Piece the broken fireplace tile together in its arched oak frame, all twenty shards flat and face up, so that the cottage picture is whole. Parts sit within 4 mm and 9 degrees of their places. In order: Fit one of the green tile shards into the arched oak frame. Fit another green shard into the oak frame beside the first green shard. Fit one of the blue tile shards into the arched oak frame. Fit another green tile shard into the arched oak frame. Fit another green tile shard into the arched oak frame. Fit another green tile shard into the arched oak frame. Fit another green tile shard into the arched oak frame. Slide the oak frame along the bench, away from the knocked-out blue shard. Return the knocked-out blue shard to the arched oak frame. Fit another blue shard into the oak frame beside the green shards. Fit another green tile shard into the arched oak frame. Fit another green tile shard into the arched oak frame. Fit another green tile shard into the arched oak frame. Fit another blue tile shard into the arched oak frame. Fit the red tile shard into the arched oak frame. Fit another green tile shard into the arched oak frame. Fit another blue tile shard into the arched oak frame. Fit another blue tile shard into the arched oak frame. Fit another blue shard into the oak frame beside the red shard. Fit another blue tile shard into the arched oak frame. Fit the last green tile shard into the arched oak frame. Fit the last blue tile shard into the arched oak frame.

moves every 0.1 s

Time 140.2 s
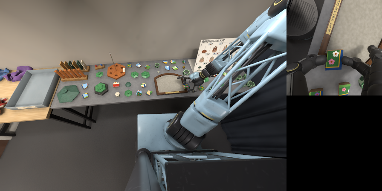C563 R596686370469595505456481588037t500469658i530600674m500529661r470600674e591518320 E498563

R469500499500454500500
R468500499500454500500
R468500499500455499500
R468500499500455500500
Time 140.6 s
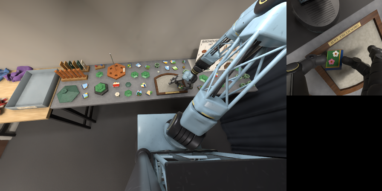C563 R583686369474595486411482542037t500469658i530600674m500529661r470600674e586519326 E498563

R468500498500454500500e478500514
R468500498501454500500e476500512
R466499497501454500500e475499510
R467499497500455501500e476499509
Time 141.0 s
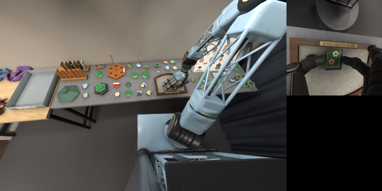C563 R570686368488596473404482478037t500469658i530600674m500529661r470600674e577519331 E498563

R468499497500455501500e476499508
R468500498500455500500e476499506
R467500497501454500500e475498504
R467500496501454501500
